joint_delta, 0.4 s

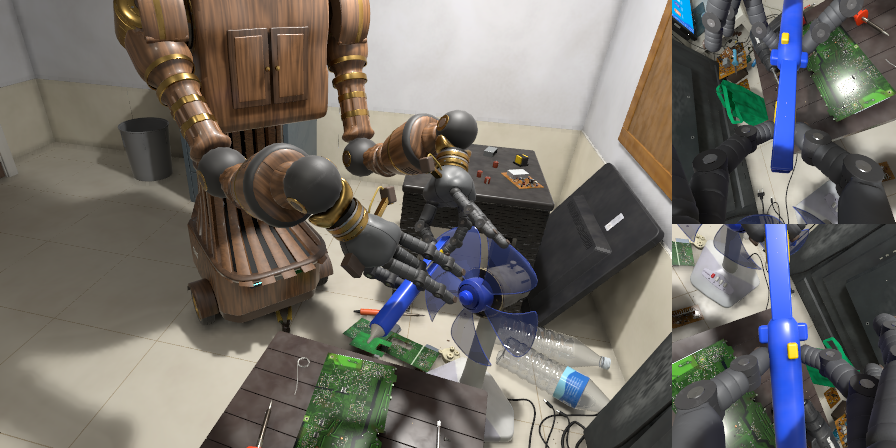R joints 42 -9 72 29 -93 -15, 710 -23 256, 24 60 -76, 83 28 48, 18, tips 0 -18 144, 23 78 145, 0 18 146, -23 77 145. L joints 23 -5 100 28 -84 17, 669 79 269, 55 -55 -64, -84 -31 -45, 9, tips 0 14 145, 23 -101 131, 0 -12 147, -23 -101 131. Torso joints 369. Camera 1121 -414 685, -73 45 -51, 51 86 3

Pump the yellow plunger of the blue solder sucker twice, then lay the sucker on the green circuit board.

R499495500502499500485t500529485i500500500m500457473r500500500 L498503503507502501515t500511499i500497497m500490499r500497497
